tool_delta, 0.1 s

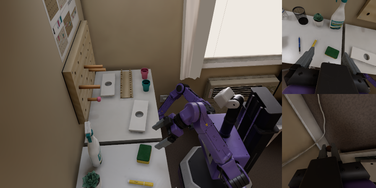R 159 1584 1343, 10 92 39, -23 40 -89, 18. L 59 771 570, -71 71 -5, -6 0 100, 94. Base. Camera 1723, -1 67 74, 100 2 0

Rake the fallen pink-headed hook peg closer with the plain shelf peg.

R493493501508497480482 L500500500 B500500500
